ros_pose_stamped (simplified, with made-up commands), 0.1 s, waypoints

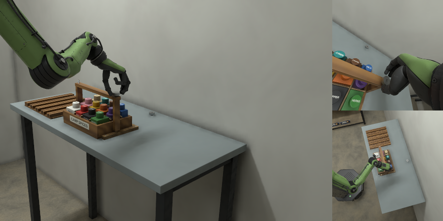R 464 -443 181, -9 -14 -99, 68 -73 4, 32, tips 15 23 124, 23 70 125, 7 70 125, -10 40 66. Base. Camera -808 -908 557, 93 19 -32, 21 -98 4
pose: {position: {x: 0.4636, y: -0.4433, z: 0.1811}, orientation: {x: 0.928, y: 0.364, z: -0.066, w: 0.050}}
gripper: {position: 0.0317}
thumb: {thumb_x: 0.0146, thumb_y: 0.0231, thumb_z: 0.1239}
index: {index_x: 0.0235, index_y: 0.0700, index_z: 0.1252}
middle: {middle_x: 0.0066, middle_y: 0.0697, middle_z: 0.1246}
ring: {ring_x: -0.0098, ring_y: 0.0399, ring_z: 0.0657}
base: {forward: 0.0000, left: 0.0000, turn_left: 0.000}

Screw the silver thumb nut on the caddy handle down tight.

pose: {position: {x: 0.4640, y: -0.4431, z: 0.1807}, orientation: {x: 0.929, y: 0.362, z: -0.065, w: 0.048}}
gripper: {position: 0.0281}
thumb: {thumb_x: 0.0146, thumb_y: 0.0261, thumb_z: 0.1239}
index: {index_x: 0.0235, index_y: 0.0660, index_z: 0.1252}
middle: {middle_x: 0.0066, middle_y: 0.0667, middle_z: 0.1246}
ring: {ring_x: -0.0098, ring_y: 0.0398, ring_z: 0.0649}
base: {forward: -0.0002, left: 0.0000, turn_left: -0.001}
